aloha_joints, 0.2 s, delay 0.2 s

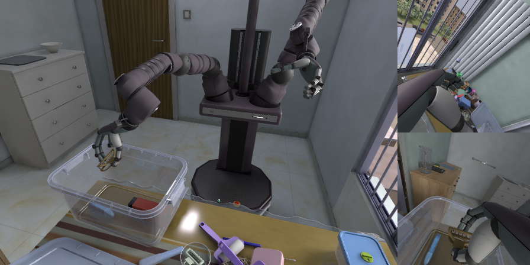R joints 6 66 2 26 115 -80 -72, 798 -393 211, 25 -11 -96, -21 -98 6, 37, tips 15 12 140, 24 63 140, 6 64 141, -10 37 58, -23 35 52. L joints 14 -13 26 132 43 -14 36, 561 162 474, 69 -68 -24, -66 -73 17, 114, tips 15 24 137, 21 -109 141, 4 -109 141, -13 -110 136, -28 -111 118. Torso joints 537. Camera 1330 43 688, -84 -19 -51, -24 97 2
[0.251, -0.232, 0.457, 2.297, 0.747, -0.240, 0.620, 1.00, 0.015, 0.024, 0.137, 0.021, -0.109, 0.141, 0.004, -0.109, 0.141, -0.013, -0.110, 0.136, -0.028, -0.111, 0.118, 0.112, 1.151, 0.042, 0.462, 2.005, -1.395, -1.249, 0.32, 0.015, 0.012, 0.140, 0.024, 0.063, 0.140, 0.006, 0.064, 0.141, -0.010, 0.037, 0.058, -0.023, 0.035, 0.052, 0.537]

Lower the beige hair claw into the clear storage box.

[0.251, -0.232, 0.457, 2.296, 0.747, -0.240, 0.620, 1.00, 0.015, 0.024, 0.137, 0.021, -0.109, 0.141, 0.004, -0.109, 0.141, -0.013, -0.110, 0.136, -0.028, -0.111, 0.118, 0.149, 1.241, 0.044, 0.489, 1.977, -1.313, -1.158, 0.19, 0.015, 0.016, 0.140, 0.023, 0.062, 0.140, 0.006, 0.062, 0.140, -0.009, 0.034, 0.061, -0.023, 0.034, 0.055, 0.537]
